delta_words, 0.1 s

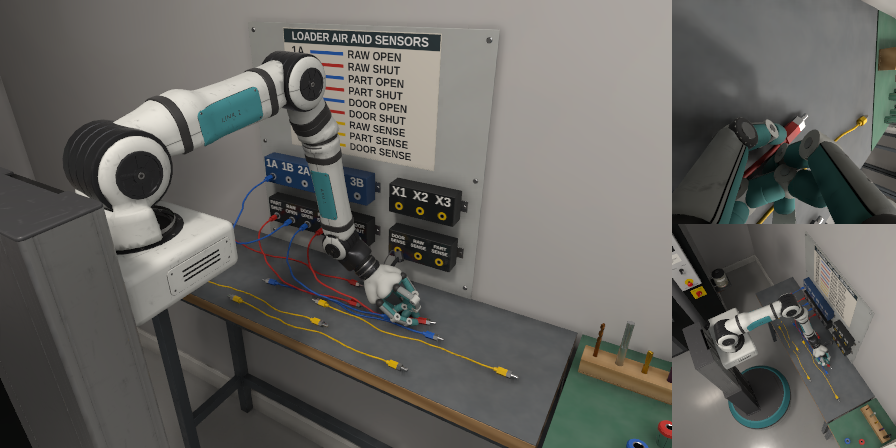R 160 750 955, 68 68 -28, -14 -25 -96, 17, tips 0 -10 145, -14 4 120, 15 22 108, -7 10 147, 20 7 92. Base. Camera 1646, -2 46 89, 100 4 0

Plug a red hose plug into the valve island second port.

R right 0 tipaway 0 close 16t500506499i499501498m500500500r503494499l500500502 B500500500
